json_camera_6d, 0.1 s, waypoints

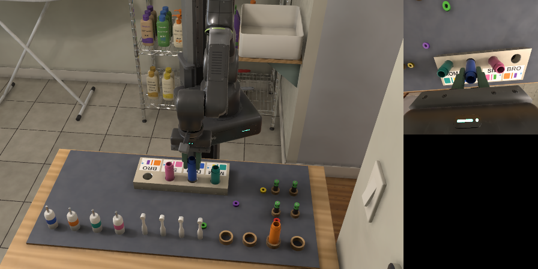R -29 89 1306, 0 75 66, -99 -7 8, 26. Base. Camera 1026, 0 -76 -65
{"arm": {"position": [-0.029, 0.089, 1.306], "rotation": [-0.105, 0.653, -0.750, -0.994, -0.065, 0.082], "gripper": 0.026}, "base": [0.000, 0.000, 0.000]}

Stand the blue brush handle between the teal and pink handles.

{"arm": {"position": [-0.029, 0.106, 1.321], "rotation": [-0.094, 0.654, -0.751, -0.996, -0.059, 0.073], "gripper": 0.000}, "base": [0.000, 0.000, 0.000]}
